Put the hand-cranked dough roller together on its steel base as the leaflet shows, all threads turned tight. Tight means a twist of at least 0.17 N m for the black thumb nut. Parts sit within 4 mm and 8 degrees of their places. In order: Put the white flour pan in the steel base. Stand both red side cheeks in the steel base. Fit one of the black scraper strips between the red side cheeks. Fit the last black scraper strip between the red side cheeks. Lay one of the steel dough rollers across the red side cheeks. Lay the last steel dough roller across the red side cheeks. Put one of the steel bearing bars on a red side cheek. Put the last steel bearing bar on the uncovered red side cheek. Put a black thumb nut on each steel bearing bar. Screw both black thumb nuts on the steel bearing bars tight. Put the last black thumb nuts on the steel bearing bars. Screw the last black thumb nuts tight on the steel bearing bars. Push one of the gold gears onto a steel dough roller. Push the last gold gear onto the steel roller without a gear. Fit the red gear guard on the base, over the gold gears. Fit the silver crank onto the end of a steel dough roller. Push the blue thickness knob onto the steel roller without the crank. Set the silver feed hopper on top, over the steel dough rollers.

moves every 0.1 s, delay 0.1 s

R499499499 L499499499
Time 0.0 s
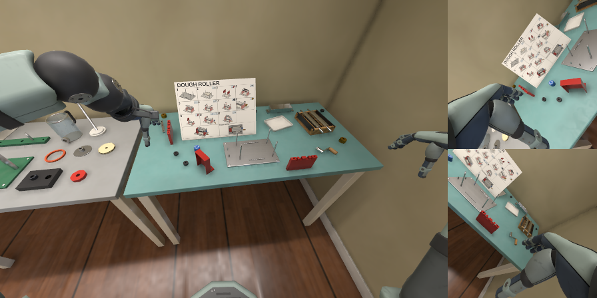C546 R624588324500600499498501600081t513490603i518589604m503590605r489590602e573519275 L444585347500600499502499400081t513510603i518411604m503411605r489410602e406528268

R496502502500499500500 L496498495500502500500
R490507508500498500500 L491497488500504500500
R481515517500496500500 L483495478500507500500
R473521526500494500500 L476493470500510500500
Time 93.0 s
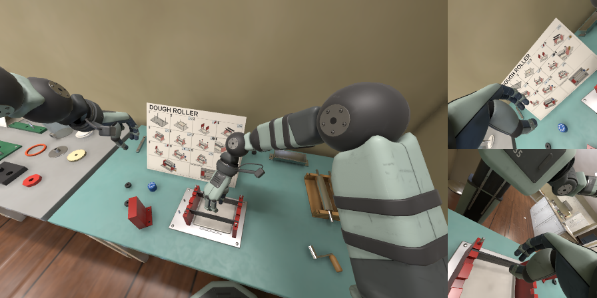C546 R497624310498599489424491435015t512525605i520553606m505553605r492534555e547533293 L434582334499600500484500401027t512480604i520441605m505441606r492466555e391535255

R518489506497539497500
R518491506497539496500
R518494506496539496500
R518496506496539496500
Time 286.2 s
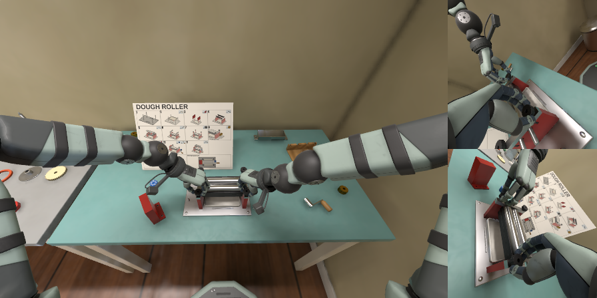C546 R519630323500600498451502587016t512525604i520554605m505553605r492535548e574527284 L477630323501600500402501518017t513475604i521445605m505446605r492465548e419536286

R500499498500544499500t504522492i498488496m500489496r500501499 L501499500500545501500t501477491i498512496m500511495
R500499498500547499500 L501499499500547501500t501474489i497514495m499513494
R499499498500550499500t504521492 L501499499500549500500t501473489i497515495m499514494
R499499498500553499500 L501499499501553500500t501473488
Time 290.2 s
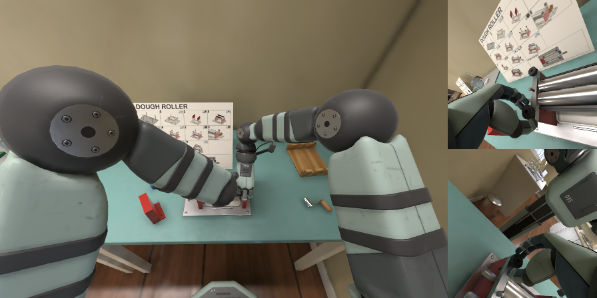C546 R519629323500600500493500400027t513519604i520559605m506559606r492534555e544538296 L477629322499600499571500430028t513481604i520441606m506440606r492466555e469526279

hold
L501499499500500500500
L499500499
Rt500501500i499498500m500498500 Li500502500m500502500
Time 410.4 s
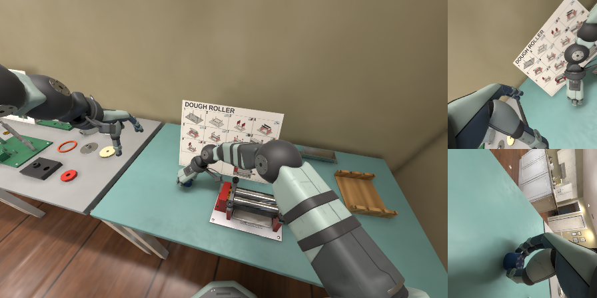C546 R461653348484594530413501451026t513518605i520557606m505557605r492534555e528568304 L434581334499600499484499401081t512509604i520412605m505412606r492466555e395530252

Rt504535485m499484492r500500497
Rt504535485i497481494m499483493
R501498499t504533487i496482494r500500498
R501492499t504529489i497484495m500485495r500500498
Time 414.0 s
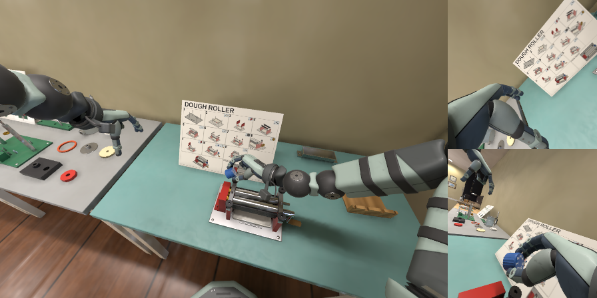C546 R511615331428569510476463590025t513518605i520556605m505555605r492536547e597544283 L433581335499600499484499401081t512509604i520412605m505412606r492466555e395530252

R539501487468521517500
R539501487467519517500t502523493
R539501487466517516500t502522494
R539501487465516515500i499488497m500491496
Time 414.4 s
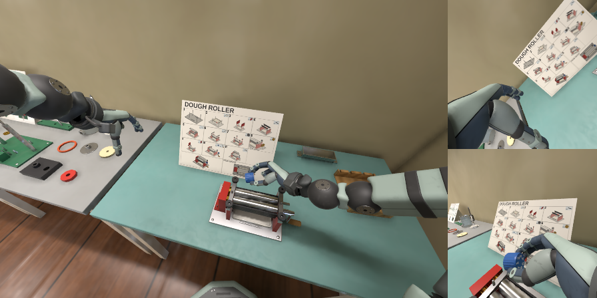C546 R527615326415553504509507599024t513519604i519556605m505555605r492536547e606539269 L433581335499600499484499401081t512509604i520412605m505412606r492466555e395530252

R538501487464515514500t501520494e501481470
R538501487463513514500t501519495i499489497m500492497e499484474
R538501488462511514500t501518495i499490497e492483485
R538501487462510514500t501517495m500493497e482480500
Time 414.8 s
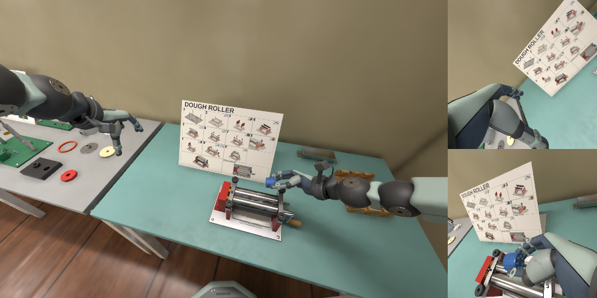C546 R543615321406535499521558579024t512519604i520556605m505555605r492536547e606533258 L433581335499600499484499401081t512509604i520412605m505412606r492466555e395530252

R539501487461508513500t501516496i499491497e477482514
R538502487461506513500e486495518
R537506487461504513500t502523493i498488496m500490496e505513515
R536514487463502512500t503526492i498486496m500489496
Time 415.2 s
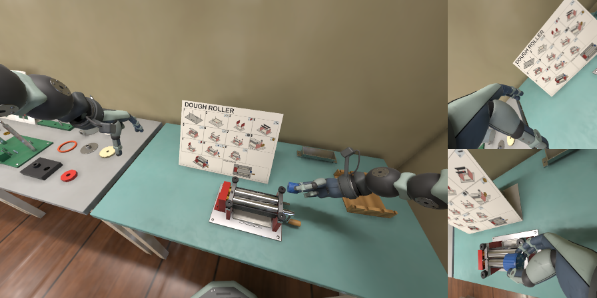C546 R559615316401516496513593533024t512518604i520556605m505555605r492536547e602530263 L433581335499600499484499401081t512509604i520412605m505412606r492466555e395530252

R527533490472500509500t503528490m500488495
R515550494484500505500t503528490i498485495
R504551497493500502500t503527491
R497540499t503525492i498486496
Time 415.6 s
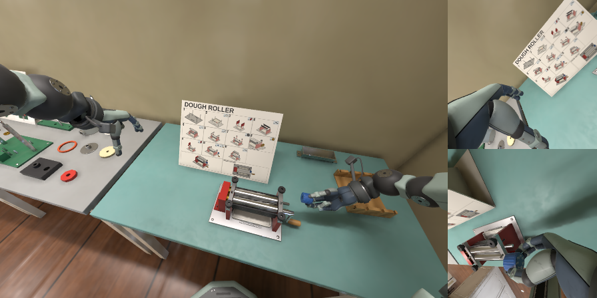C546 R568630313400503494503600499024t512519604i520556605m505555605r492536547e608546272 L433581335499600499484499401081t512509604i520412605m505412606r492466555e394530252

R489523501t503523493i498487496m499490496
R485508501t502520495i499489497m500491497
R489501501t502517495i499490497m500493497
Rt502515497i499491498m500493498
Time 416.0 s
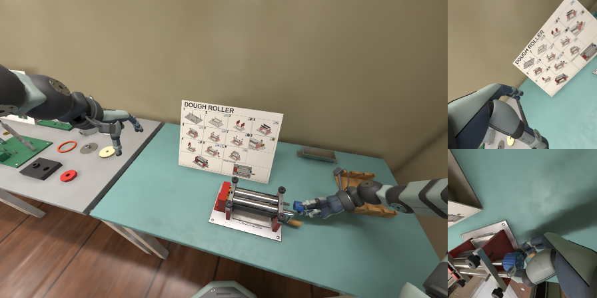C546 R564639313400503494503600498024t512519604i520556605m505555605r492536547e608550276 L433581335499600499484499401081t512509604i520412605m505412606r492466555e395530252

Rt502514497i499492498m500494498
R500499499t502515497i499491498
Rt502517496
Rt502518495i498490497m499493497
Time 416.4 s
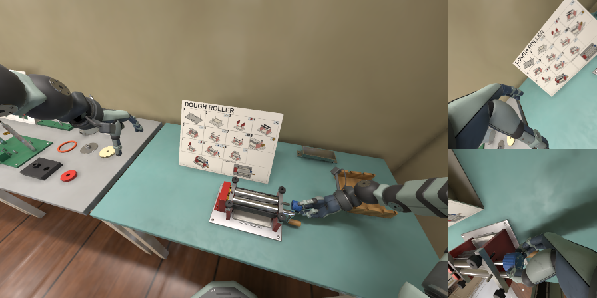C546 R564639314400503494503600498025t513518605i520556606m506555605r492536547e608550276 L433581335499600499484499401081t512509604i520412605m505412606r492466555e395530252

Rt502519495m499492497
hold
Rt502521494i498488496m500491496
Rt502522493m500490496
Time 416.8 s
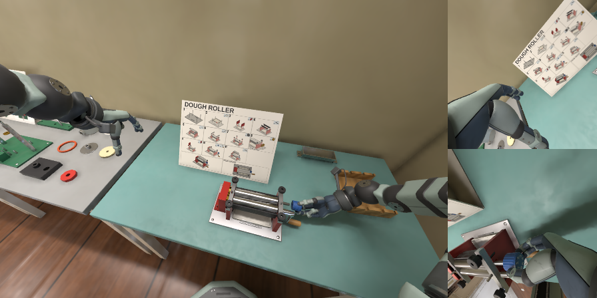C546 R564639314400503494503600498024t513519605i520556606m505555605r492536547e608550276 L433581335499600499484499401081t512509604i520412605m505412606r492466555e395530252

R499499499t502523493i499487496
R498500499t502525492m500490496
Ri499486496
Rt502524492i498487496
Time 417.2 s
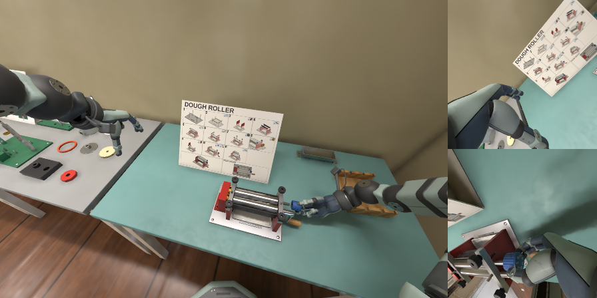C546 R564639314400503494503600498024t513519604i520556605m505555605r492536547e608550276 L433581335499600499484499401081t512509604i520412605m505412606r492466555e395530252

R500499499t502522493i498488496
Rt502520494m500491497
R499499499t502517496i498490497m500493498
R497499499500502501500
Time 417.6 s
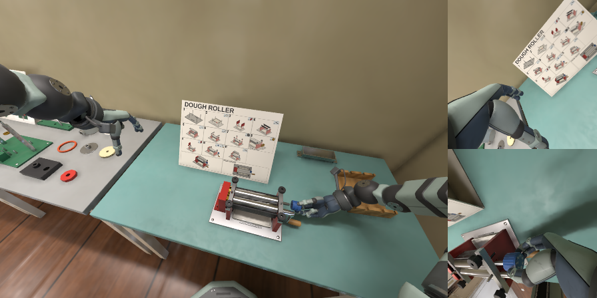C546 R564639314400503494503600498024t512519604i521556605m506555605r492536547e608550276 L433581335499600499484499401081t512509604i520412605m505412606r492466555e395530252

R495498499t502517496
R495498499501502501500t502517496i498491497
R495499499
R496499499t503520495i498489497m499492497
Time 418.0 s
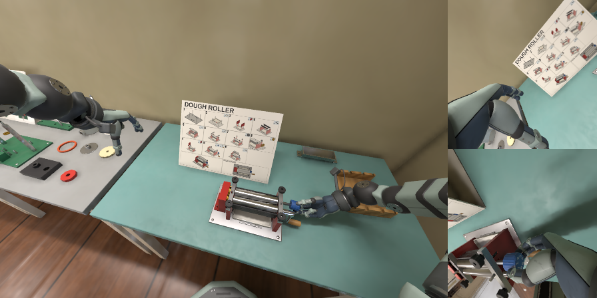C546 R562638314400502496502600499025t512518604i520556605m506555605r492536547e609550275 L433581335499600499484499401081t512509604i520412605m505412606r492466555e395530252

R495499500t503523493i499488496m499490496
R493499501t503525492i499487496
R491499501t502524493
R490499502
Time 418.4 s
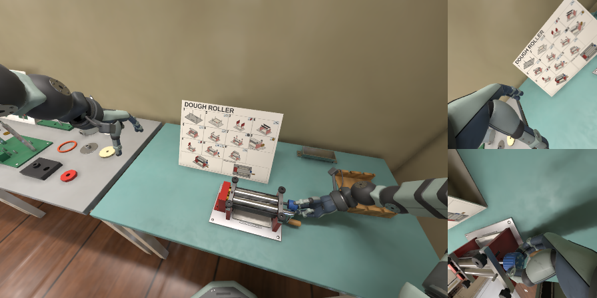C546 R560638314400502496502600499024t513519604i520556605m505555605r492536547e608550276 L433581335499600499484499401081t512509604i520412605m505412606r492466555e395530252

R490499502
R491499501t503521493i498488496
R493499500t503519495i498489497m500491497
R496499500t502518495m500492497
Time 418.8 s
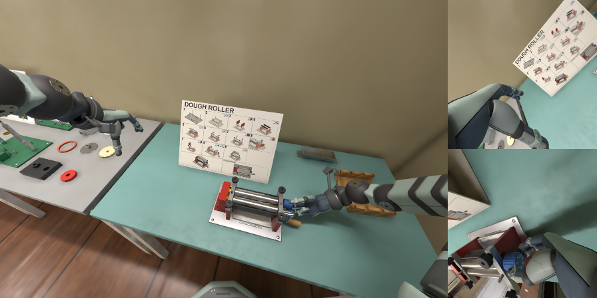C546 R556638315400502497502600499024t513519604i521556605m505555605r492536547e607550278 L433581335499600499484499401081t512509604i520412605m505412606r492466555e395530252

Rt502517495i498489497
hold
Rt502517496
Rt502522494i498487496m500490496
Rt502525492i498486495m500489495
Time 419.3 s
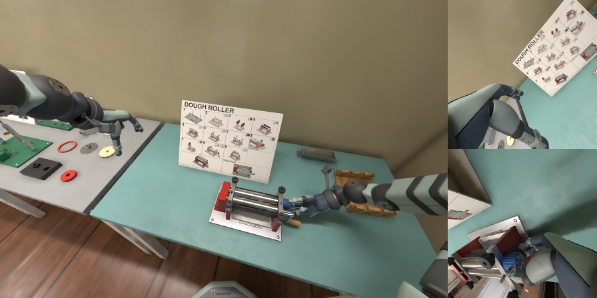C546 R555638315400502497502600499024t513519604i520557605m505555605r492536547e607550278 L433581335499600499484499401081t512509604i520412605m505412606r492466555e395530252

hold
hold
Rt501513497i499493498m499494498
Rt501500500i500500501m499500500
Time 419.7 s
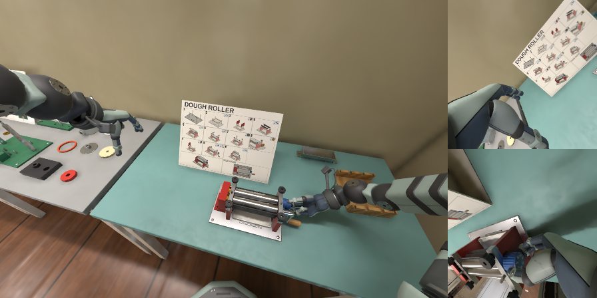C546 R555638315400502497502600499024t513519604i520556605m506555605r492536547e607550278 L433581335499600499484499401081t512509604i520412605m505412606r492466555e395530252

Rt500499500i500501500m500501500
hold
Rt500499500i500501500m501501500
Ri500501500m500501500
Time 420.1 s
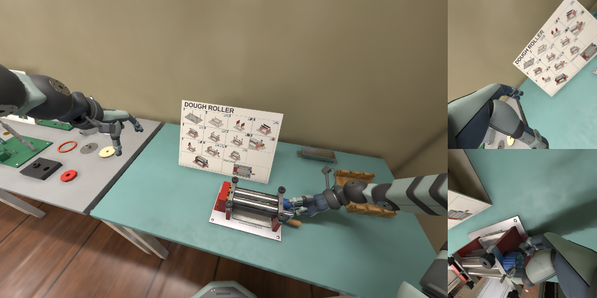C546 R555638315400502497502600499029t513517605i520559606m506558605r492536547e607550278 L433581335499600499484499401081t512509604i520412605m505412606r492466555e395530252

Rt500495500i500505500m500505500
Rt500493500i499508500m500511500r500499504
Rt500490500i500510500m500513500
Rt500490500i500511500m500512500r500500505
Rt500489500i500511500m499511500r500499505
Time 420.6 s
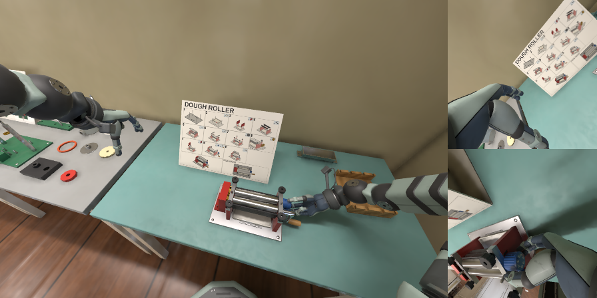C546 R555638315400502497502600499046t513509605i520567606m506569606r492535551e607550278 L433581335499600499484499401081t512509604i520412605m505412606r492466555e395530252

Rt500489500i500512500m499511500
Rt500491500i500509500m500509500r500499503
Rt500495500
hold
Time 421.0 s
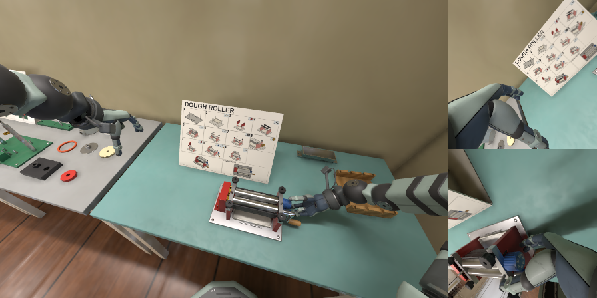C546 R555638315400502497502600499071t513497605i520581606m505581606r492534555e607550278 L433581335499600499484499401081t512509604i520412605m505412606r492466555e395530252

hold
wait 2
R505499499
R515499499
R523499503502500498500
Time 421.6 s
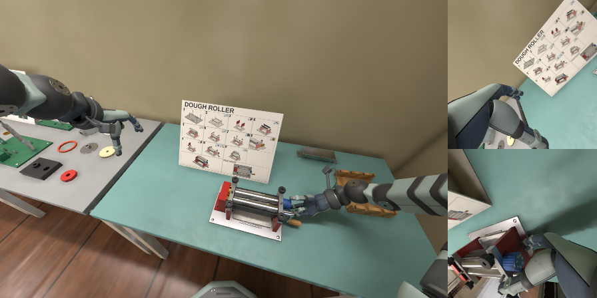C546 R557638315400502496502600499073t513496605i520582606m506582606r492534555e607550278 L433581335499600499484499401081t512509604i520412605m505412606r492466555e395530252

R528498510506500494500
R530497521512499487500
R531496534518497479500
R531495543522494474500
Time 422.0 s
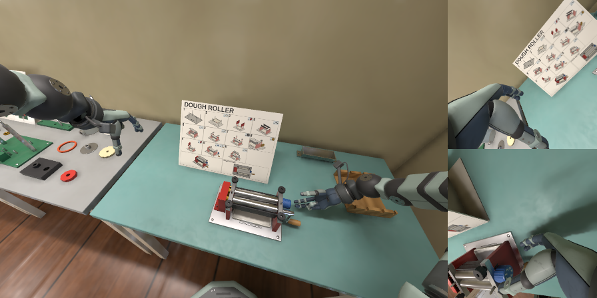C546 R570638324402520496519597515073t513496605i520582606m506582606r492534555e604546278 L433581335499600499484499401081t512509604i520412605m505412606r492466555e394530252

R531495546524492471500
R531496546524490471500
R532496547523488470500
R532496546521485471500
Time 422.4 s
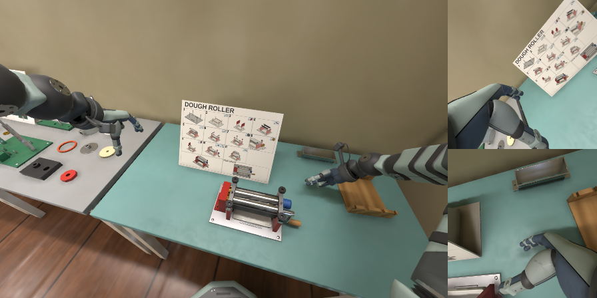C546 R585638344419558496549572550073t513496605i520582606m506582606r492534555e594541285 L433581335499600499484499401081t512509604i520412605m505412606r492466555e395530252

R531496546519483471500
R531497546517481470500
R530498546515480470500
R530498547513479470500
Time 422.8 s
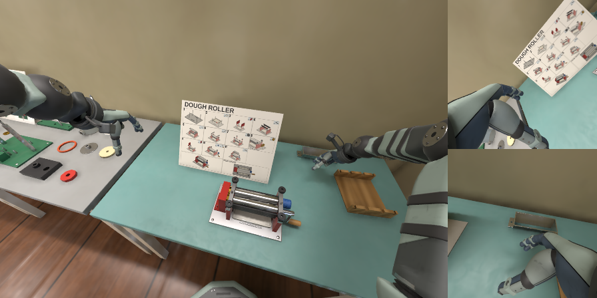C546 R599638364451587496553533578073t513496605i520582606m506582606r492534555e584545294 L433581335499600499484499401081t512509604i520412605m505412606r492466555e395530252

R530498546511478471500
R530499545508477472500
R528500541505478474500
R521505531503483479500
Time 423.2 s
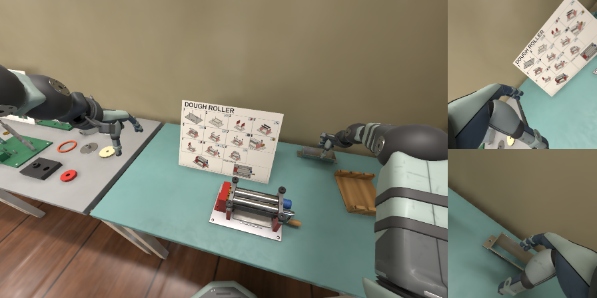C546 R612638383490599498532506595073t513496605i520582606m506582606r492534555e581560302 L433581334499600499484499401081t512509604i520412605m505412606r492466555e395530251

R512514515502491488500
R504516504
R501508499
hold
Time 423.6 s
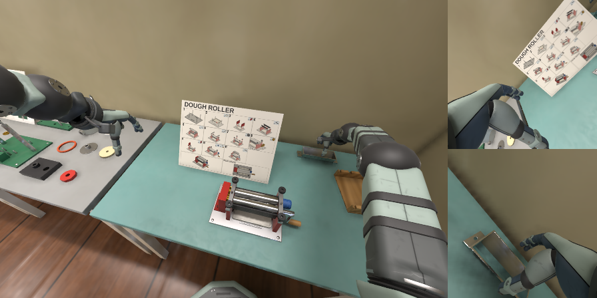C546 R615643387501600499524501597073t513496605i520582606m506582606r492534555e581569303 L433581334499600499484499401081t512509604i520412605m505412606r492466555e394530251

hold
hold
hold
R499509498t500503500i500498500m500497500
R499518497500500499500t500506500i500494500m500494500
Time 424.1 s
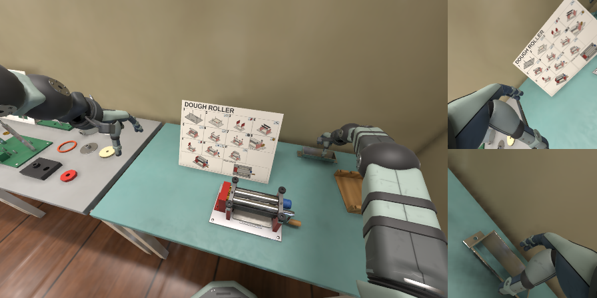C546 R615643387500600499524501597073t513496605i520582606m506582606r492534555e582569303 L433581334499600499484499401081t512509604i520412605m505412606r492466555e395530251

R499519496t500509500i500491500m500490500
R499513498t500511500i500490500m500489500
R499507498t500510500i500490500m500489500
R500503498t500509500i500495500m500495500
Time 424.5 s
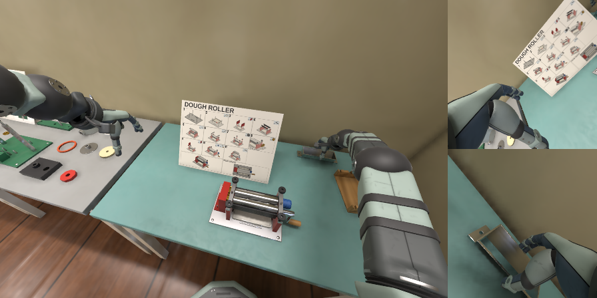C546 R615650387501600499524501597053t513506605i520572606m506572606r492534555e581573304 L433581334499600499484499401081t512509604i520412605m505412606r492466555e395530251

R499501498t500505500i499498500m500497499
Rt501522497i499491499m499490497r500500498
Rt503537490i498482497m499482494
Rt504541487i498479496m499479494r500500497
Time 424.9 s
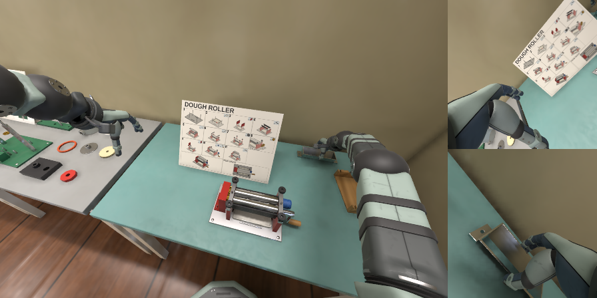C546 R615651387501600499524501597047t513510605i520569605m505569605r492534555e581574304 L433581334499600499484499401081t512509604i520412605m505412606r492466555e395530251

Rt504542485i498476495m499476493
Ri498476494m499476492r500500498
R499496498t502531490i499481497m500481495r500500498
R499496497t501524494i500485498m500485496r500500498
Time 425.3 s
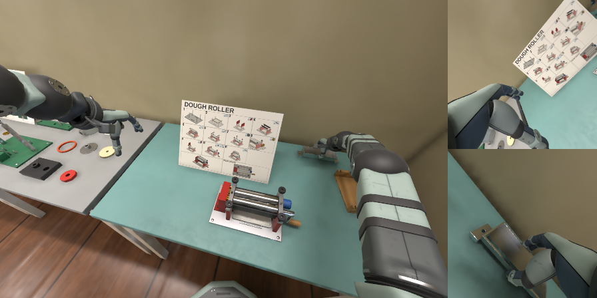C546 R615651387501600499524501597038t513515604i519567604m504566605r492534552e581574304 L433581334499600499484499401081t512509604i520412605m505412606r492466555e395530251

Rt500517497i500490500m501489498r500500498
Rt500512499i500492500m500491499r500500498
Rt501508500i500494500m500493499r500500498
Rt501506500i500495500m500494499r500501498
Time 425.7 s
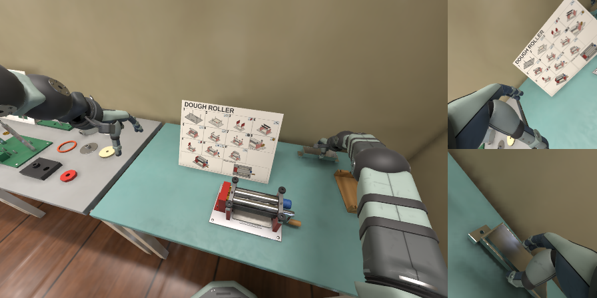C546 R615651387501600499524501597041t512513604i520567605m506566606r492534549e581573304 L433581334499600499484499401081t512509604i520412605m505412606r492466555e395530251

R500494499t501505500i499496500m500496499
R500488499t501509499i499495499m500495498
R500478499t501514498i499492499m499492498r500501500
R499468498t501519497i499490499m499490497r500501499
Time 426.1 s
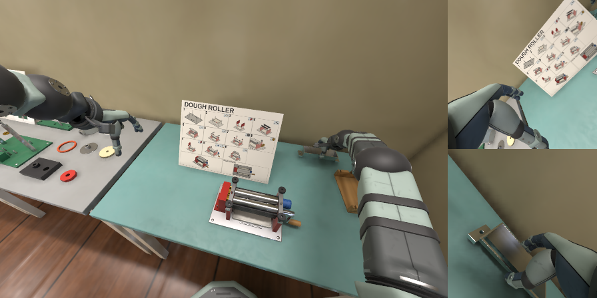C546 R615648387501600499525501597042t513512604i520567605m506566605r492535548e581570304 L433581334499600499484499401081t512509604i520412605m505412606r492466555e394530251

R498465498t501520496i499490499m499489497
R498469498t501519497
R499479498t501517497m500490497
R500489498t501515498i500491500
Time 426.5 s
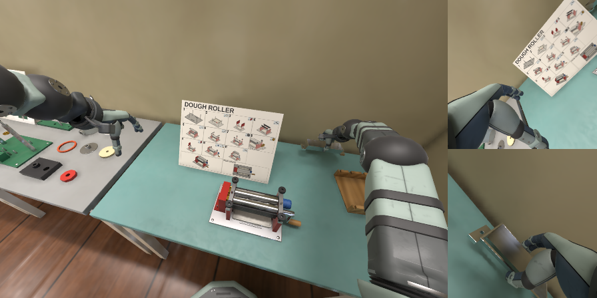C546 R615635387501600499524501597040t512513604i520566605m505565605r492536547e580562303 L433581334499600499484499401081t512509604i520412605m505412606r492466555e395530251

Rt501514498i500492499m500491498
Rt501513498m500492498
Ri499492499
Rt501513499i499493500
